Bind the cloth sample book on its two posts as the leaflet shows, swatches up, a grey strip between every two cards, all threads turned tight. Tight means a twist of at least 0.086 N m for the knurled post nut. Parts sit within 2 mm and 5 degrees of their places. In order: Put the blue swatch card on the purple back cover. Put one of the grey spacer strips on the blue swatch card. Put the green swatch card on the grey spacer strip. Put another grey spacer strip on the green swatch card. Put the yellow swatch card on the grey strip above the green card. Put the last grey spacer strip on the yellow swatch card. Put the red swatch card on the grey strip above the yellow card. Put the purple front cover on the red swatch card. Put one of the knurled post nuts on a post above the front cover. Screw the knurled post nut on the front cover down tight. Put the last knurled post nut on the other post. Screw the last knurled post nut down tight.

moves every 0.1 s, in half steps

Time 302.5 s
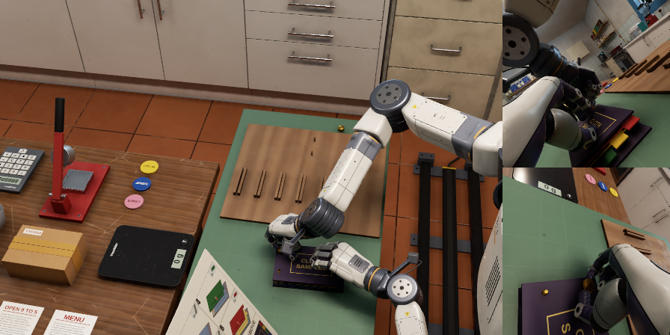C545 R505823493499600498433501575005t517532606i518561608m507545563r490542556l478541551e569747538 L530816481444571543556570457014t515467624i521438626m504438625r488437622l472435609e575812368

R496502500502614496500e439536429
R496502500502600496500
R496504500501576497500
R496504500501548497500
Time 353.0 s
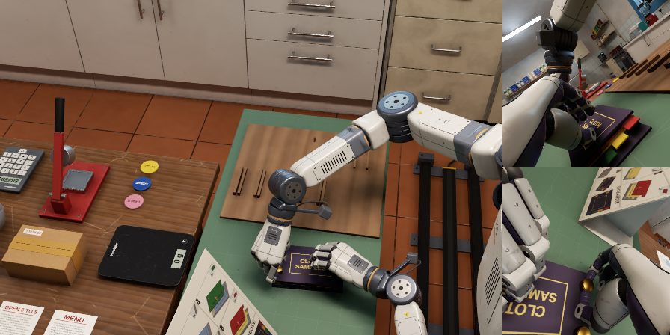C545 R501822477501600501453501412006t517532606i518561607m507545562r490543556l478542551e576754541 L529816481444571542556570457014t515467624i521438626m504438625r488437622l472435609e575813368

R497504502498578501500e530502519
R498504501498574501500e536540509
R498504501500580500500e535574493
R498504504502590499500e525582480
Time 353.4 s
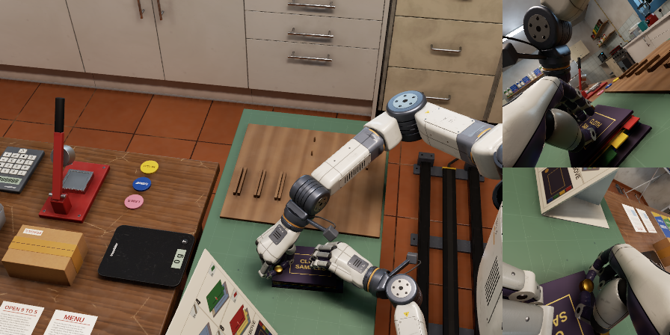C545 R501822478500600500414500449006t516532606i518560607m507545562r490543556l478542551e583760543 L529816481444571542556570457014t515467623i521438626m504438625r488437622l472435609e575812368

R498504504500600500500
R498504504500602500500
R497504502502602499500 Lt498526503
R497504502502604499500
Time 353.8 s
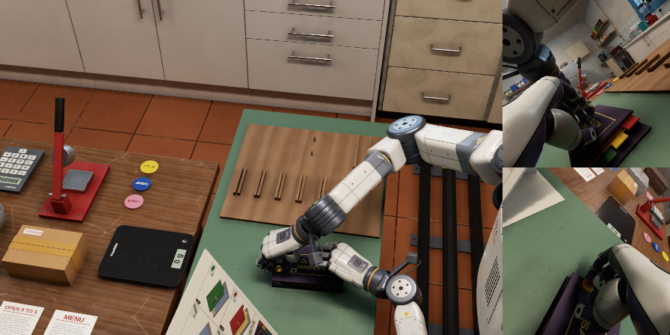C545 R501822478500600499401500517006t516532606i518560607m507545562r490543556l478542551e582773536 L529816481444571542556570457014t515467623i521438626m504438625r488437622l472435609e575813368

R498504501502606499500e446538430
R498504501502606499500
R498504501502604496500e442528419
R498504501502598496500t503507496 Lt498526502
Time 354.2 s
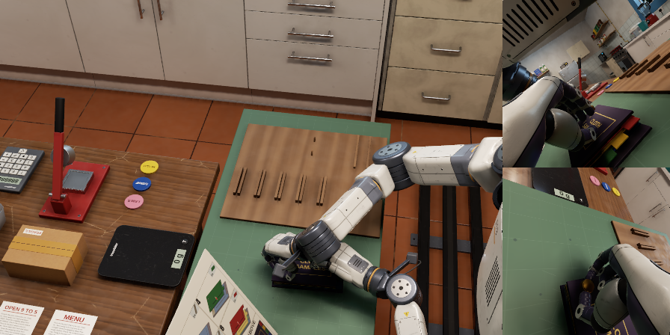C545 R502822478499600499438500578006t516532607i518560608m507545562r490543556l478542551e572780522 L529816481444571542556570457014t515467624i521438626m504438625r488437622l472435609e575813368

R497504499502588496500e435474446
R497504499501572497500e424424478
R497502502501552497500e438420493
R497502502500528496500
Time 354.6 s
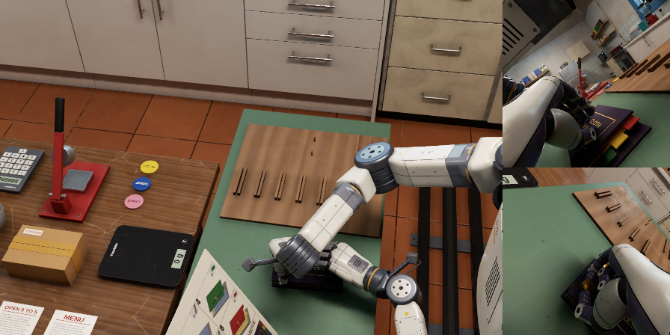C545 R502822477498600500484500599006t517532606i518560607m507545562r490543556l478542551e560771515 L529816481444571542556570457014t515467624i521438626m504438625r488437622l472435609e575813368

hold
hold
R497502502500500500500
Lt498527502
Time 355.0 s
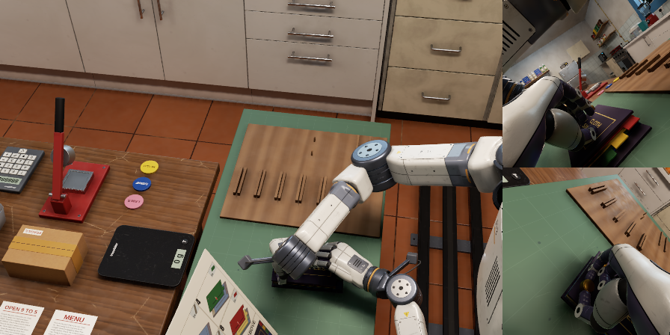C545 R502822477498600500488500599006t517532606i518560608m507545562r490543556l478542551e559770515 L529816481444571542556570457014t515467624i521438626m504438625r488437622l472435609e575812368

hold
hold
R497502502500498496500t502506497i502492495 L496524498
R497502502501498495500t501503499i501496498e493488500
R497502502501498495500t500499500i500501500e491486501
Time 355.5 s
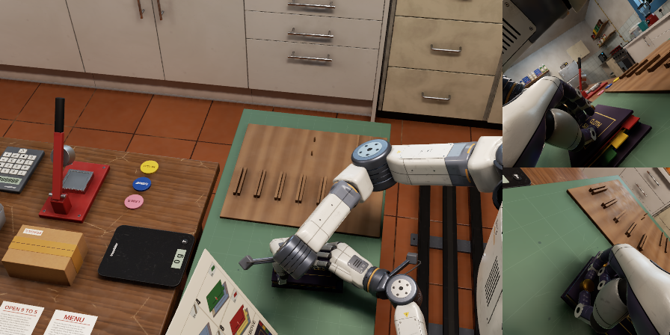C545 R502822477498600499487500599006t517532606i519560607m507545562r490543556l478542551e559770515 L529816481444571542556570457014t515467624i521438626m504438625r488437622l472435609e575812368

R495500503500494496500t500497500i499502500 Lt497528502
R496502505500474496500t500495500i499504500
R498502504501448497500t500495501
R498502504501420497500t500497500i500503500
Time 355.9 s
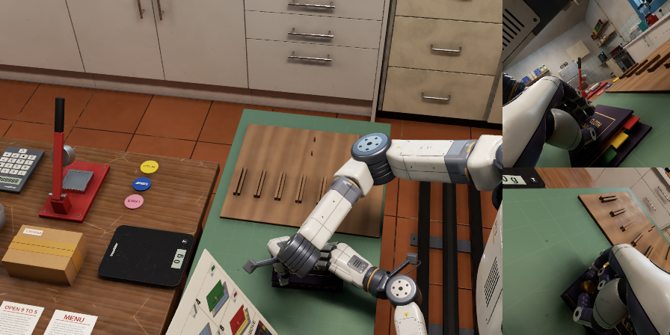C545 R502822478500600500469500595013t517527607i518565608m507545562r490543556l478542551e560767519 L529816481444571543556570457014t515467623i521438626m504438625r488437622l472435609e575813368

R498502504499400498500t500499500i500502500m500499503r500498502l500499502e540460574
R498502504499390498500m500498507r500497504l501498503
R498502504499386498500t501501500m500498508r500498507l501498506e556454578 Lt497529502
R497502502499388498500m500499507l500500504
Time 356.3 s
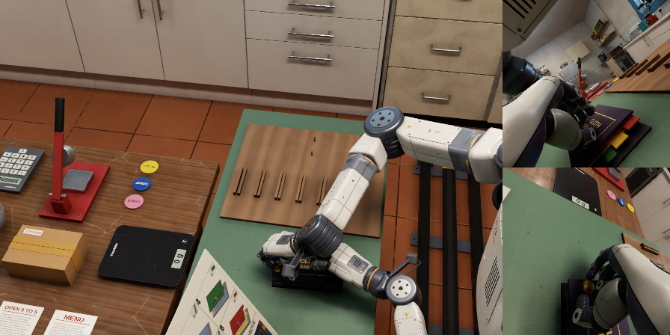C545 R501822478501600500418500557014t517526607i518566608m507544567r490541559l478540553e569759534 L529816481444571543556570457014t515467623i521438626m504438625r488437622l472435609e575813368

R497502502497388499500m500500505r500500503l500499503e555454560
R497502502497396499500r500500502l500500502
R497502502497402499500m500500502r500500502
R496502500497414499500r500500502l501500502e508456516
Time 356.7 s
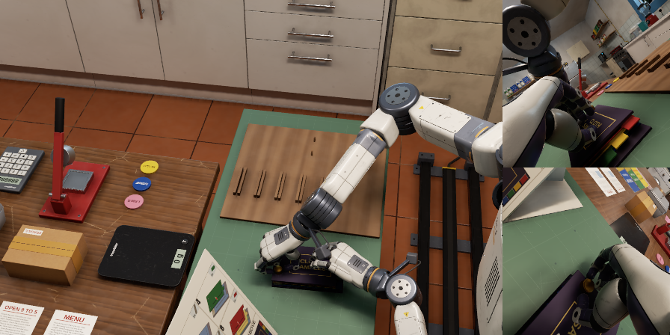C545 R502822478501600501403501476013t517527607i518566608m507543573r490540564l478540558e577750543 L529816481444571542556570457014t515467623i521438626m504438625r488437622l472435609e575812368

R494502501498426501500r500500502
R494502501498438501500
R496502500497442499500
R496500500499440498500 Lt497529502
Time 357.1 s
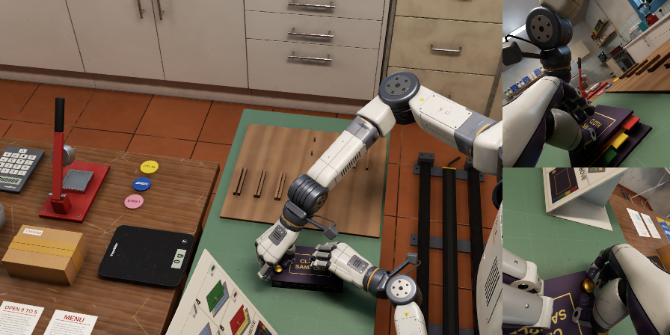C545 R501822478500600500425501434013t517527607i518566608m507543574r490540566l479539559e576743544 L529816481444571542556570457014t515467623i521438626m504438625r488437622l472435609e575812368

R497502502499438498500e483508487
R497502499499438498500
R497502499497432499500
R496502498498416501500e465530465
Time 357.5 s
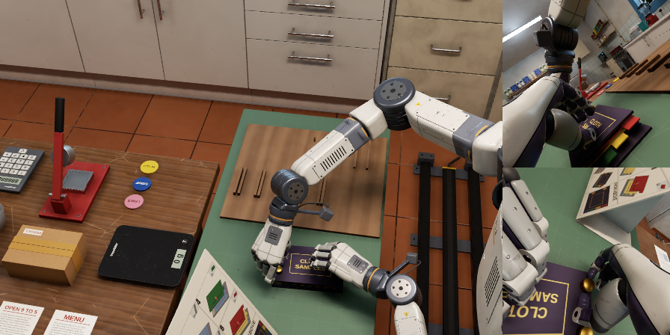C545 R501822478501600500461501408013t518527607i518566608m507543574r490540566l479539559e573747541 L529816481444571542556570457014t515467623i521438626m504438625r488437622l472435609e575812368

R498502497500402500500
R498502497500394500500
R499502498499390498500e426512421
R500502500499386498500
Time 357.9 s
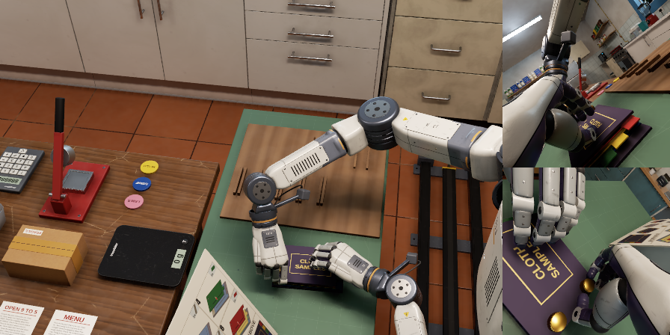C545 R501822477500600500522500402012t518527607i518566608m507543574r490540566l479539559e561751528 L529816481444571542556570457014t515467623i521438626m504438625r488437622l472435609e575812368

R498500501502386499500
R500502500502388499500e439492406
R500502500502394499500
R499502503504414500500
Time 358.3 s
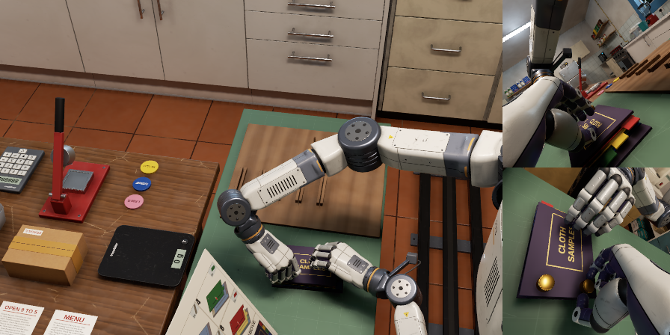C545 R501822476500600498589499455012t518527607i518566608m507543574r490540566l479539559e549751511 L529816481444571542556570457014t515467623i521438626m504438625r488437622l472435609e575813368

R498502504504436500500
R498502504503466501500
hold
hold
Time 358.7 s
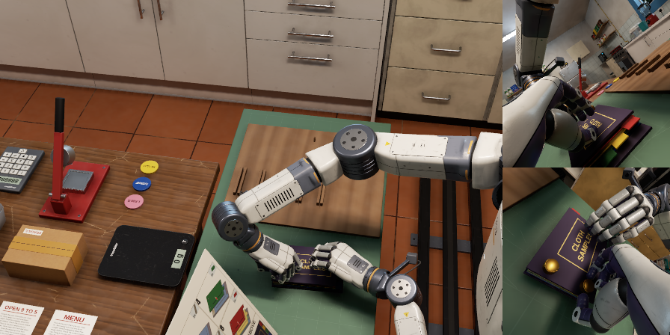C545 R502822477500600499599500484012t518527607i518566608m507543574r490540566l479539559e546750506 L529816481444571542556570457014t515467623i521438626m504438625r488437622l472435609e575813368

R497502502
Rt500501500i500499500 Lt498528502
Rt500505500i500495500
R498502501500502500500
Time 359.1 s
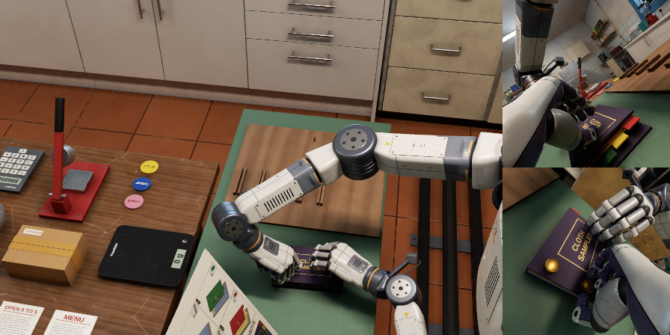C545 R501822477500600500599500483011t518528607i518565608m507543574r490540566l479539559e546750505 L529816481444571542556570457014t515467623i521438626m504438625r488437622l472435609e575813368

Ri501495500
R497504502499504498500t500500499i500499500
Rt500501498i501496498r500500499
R497504502500504500500t500505497i501493496m500500497r500500497l500500497
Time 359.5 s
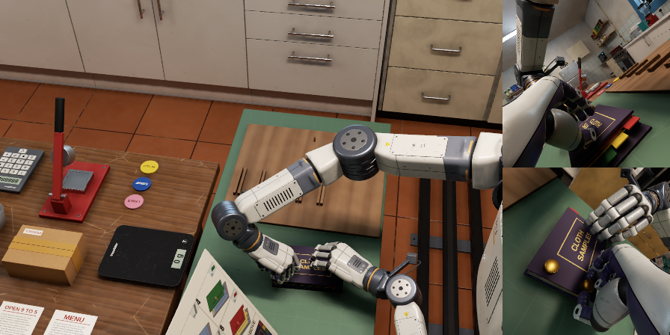C545 R501822477501600500598499481007t518531606i518563608m507543574r490541566l479539559e546750505 L529816481444571542556570457014t515467623i521438626m504438625r488437622l472435609e575813368

R497502502500518500500t501507497i502491495e503496510
R497502502500542500500m500500497r500500497
R494502501500570500500t501508497i502490496m500500497r500500497l501501498 Lt497528503
R495502503500594500500m500500497l501501498e536506567 Lt497527503
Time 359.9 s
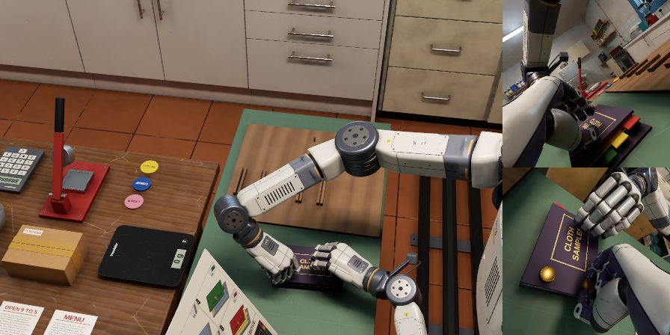C545 R501823476500600500589500455005t518532605i519561607m507543570r490540562l479540556e548751510 L529816481444571542556570457014t515467623i521438626m504438625r488437622l472435609e575813368

R495502503500606500500m500500497r500500497l501501498
R495502503500610500500m500500497l500500498
R496502505498612501500m500500497r500501497l500500498e567498592
R496502505498612501500
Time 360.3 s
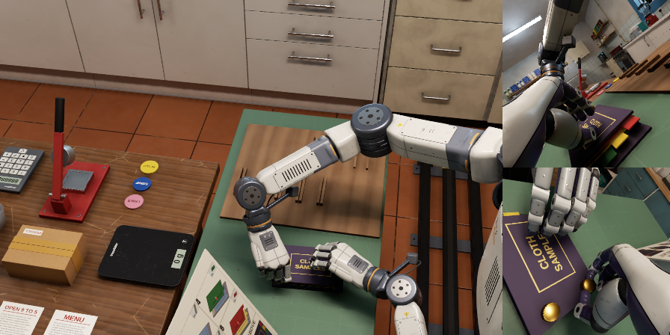C545 R501822477501600501534501406005t518532606i519561607m507543566r490541559l479540553e560751527 L529816481444571543556570457014t515467624i521438626m504438625r488437622l472435609e575812367

R496502505498612501500m500500497r500501498l500501498 Lt497528502
R496502505498610501500e563470565
R496502505499594503500m500501498r500501498e539448545
R497502502498570501500e513440522 L495524499
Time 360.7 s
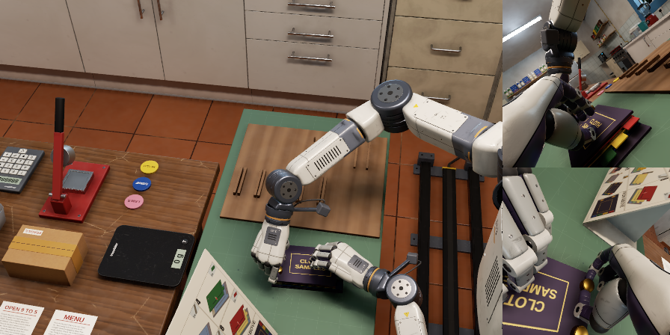C545 R501822478500600501460501408005t518532606i519561607m507543563r490542557l478541552e572745540 L529816481444571542556570457014t515467624i521438626m504438625r488437622l472435609e575813367

R497504502498552501500 Lt498529501
R497504502500546500500e489442497
R497502502500544500500
R497502502500544500500
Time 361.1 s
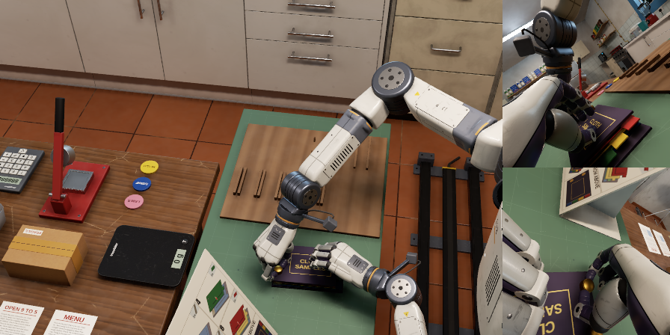C545 R501822478500600500431500428005t518532606i519561607m507544563r490542556l478541551e571733541 L529816481444571542556570457015t515468623i521438626m504438625r488437622l472435609e575812368

R497504502499542498500
R497504502499542498500
R497504502500542500500
R497502502500542500500e511536507
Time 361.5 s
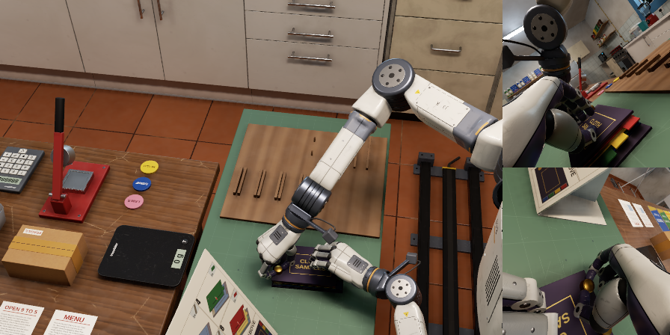C545 R501822478500600500413500451005t518532606i519561607m507544563r490542556l478541551e572733542 L529816481444571542556570457015t515467623i521438626m504438625r488437622l472435609e575812368

R497502502502548499500 Lt498528503
R497504502502570499500
R498504504500594500500e484550482 Lt498528503
R498502504500608500500
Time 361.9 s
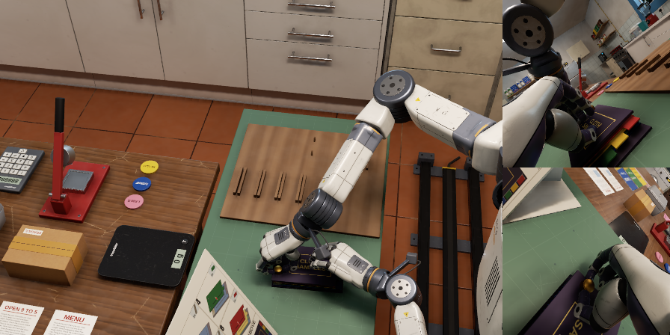C545 R501822478501600500401501487005t518532606i519561607m507544563r490542556l478541551e572742541 L529816481444571542556570457014t515467623i521438626m504438625r488437622l472435609e575813368

R497502502502612499500 Lt498527503
R497502502502614499500e439538434
R498504501502614499500
R498504501502612499500
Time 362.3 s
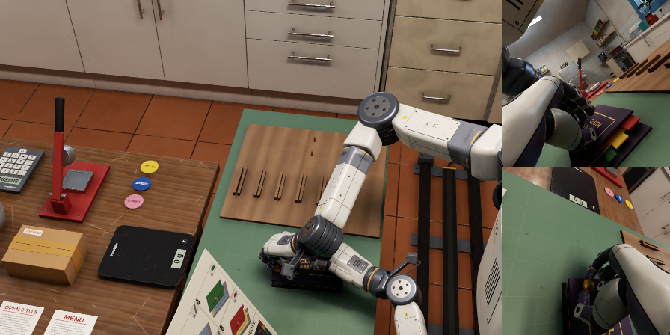C545 R502822478500600499426501568005t517532606i519560608m507544563r490542556l478541551e562750530 L529816481444571542556570457014t515467624i521438626m504438625r488437622l472435609e575813368

R498502501502610499500e452540424
R498502501502590496500t503508496i501492496m500501500r499501499
R498502501502566496500
R497502502501536497500
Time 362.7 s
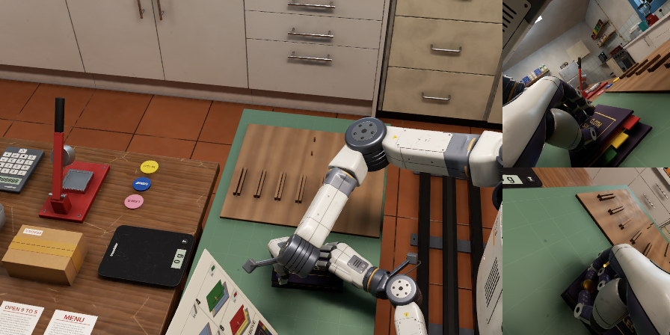C545 R502822477499600500482500598006t518532606i519561608m507545563r490543556l478541551e554757518 L529816481444571542556570457014t515467624i521438626m504438625r488437622l472435609e575813368

hold
hold
R497502502500500500500
hold
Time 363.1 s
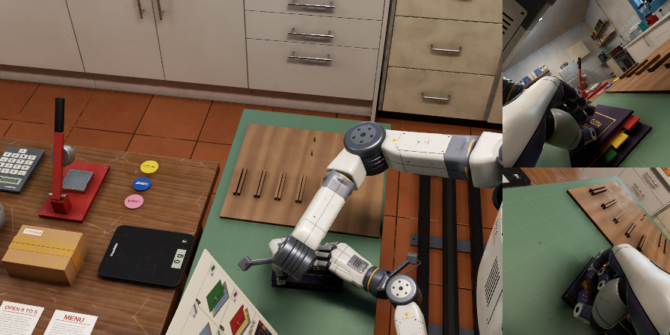C545 R502822477499600500487500599006t518532606i518561608m507545563r490543556l478541551e554758517 L529816481444571542556570457014t515467624i521438626m504438625r488437622l472435609e575813368

hold
hold
R497502502500500496500t502507497i501493497
R497502502500498496500t500503499i500497499 Lt497528502
Rt500499500i500501500
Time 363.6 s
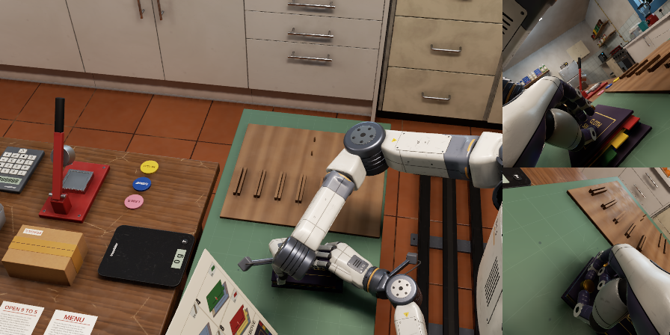C545 R502822477499600501487499599006t518532606i518561608m507545563r490543556l478541551e554758516 L529816481444571542556570457014t515467624i521438626m504438625r488437622l472435609e575813368

R498500504498494497500t500497500i500502500
R498502504498474497500t500495501i500504499
R498502504499448498500t500496499i500504499
R498504504499420498500e527470552
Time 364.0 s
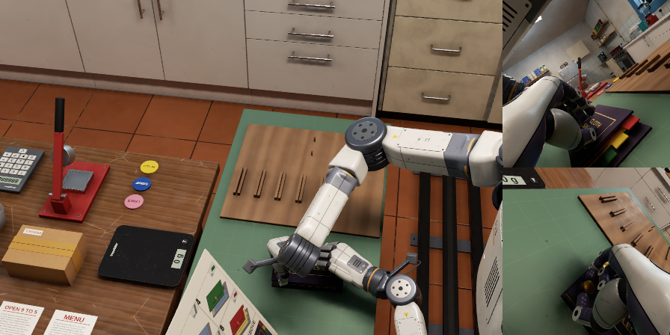C545 R502822478500600500475500597011t518528607i518564608m507545563r490543556l478541551e556756520 L529816481444571543556570457014t515467624i521438626m504438625r488437622l472435609e575813368

R498502504499400498500m500499504r500499504l500499502
R498502504499390498500m500500506l500498505e549458573
R497502502499386498500i499501500m500500506r500498507
R497502502499388498500m500500506e558462565
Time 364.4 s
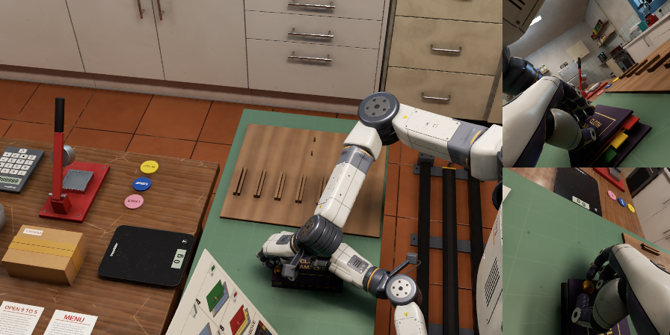C545 R501822478501600500413501549014t518526606i518567607m507545568r490541560l478540555e565748534 L529816481444571543556570457014t515467624i521438626m504438625r488437622l472435609e575813368

R497502502498390501500m500499505r500500503l501500502
R497502502498394501500m500499504r500500502l501500502e541454541
R496504500497400499500r500500502
R494502501497418499500r500500502l500500502
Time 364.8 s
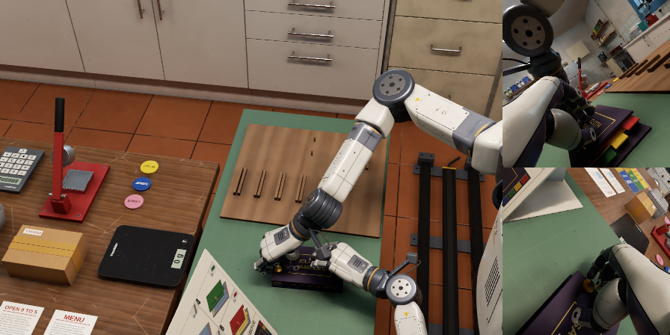C545 R501823478501600501403501476014t518526606i517567607m507544573r490541564l479539558e572739542 L529816481444571542556570457014t515467624i521438626m504438625r488437622l472435609e575813368

R494500501497438499500r500500502 Lt498528502
R496500500497454499500m500500501
R497502499497460499500
R497502502500460500500
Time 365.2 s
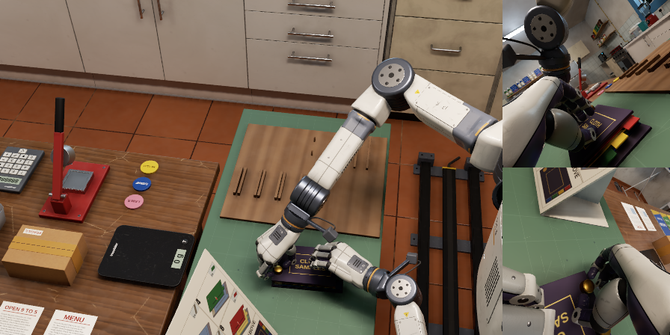C545 R501822478501600500419500441014t518526606i517567607m507543574r490541566l478539559e570731541 L529816481444571542556570457014t515467624i521438626m504438625r488437622l472435609e575813368

R494502501500458500500e494504494 Lt498529502
R496502500500454500500e512552509
R498504501499450498500e519574512
R499502503499446498500e514576503
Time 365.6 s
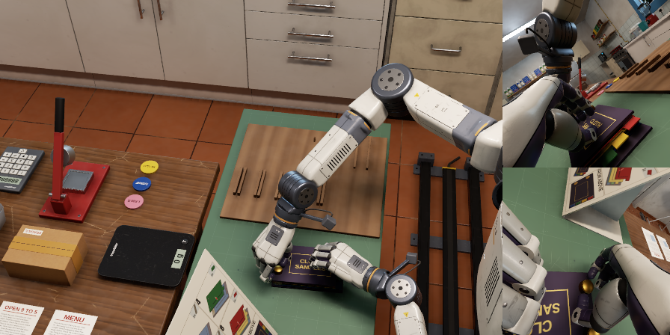C545 R500822478500600501442501419014t518526606i517567607m507543574r490541566l478539559e571737541 L529816481444571542556570457014t515467624i521438626m504438625r488437622l472435609e575812368

R497502499500444500500e505574492
R497502499500424500500
R499504498499402498500
R496502498497388499500t499500501
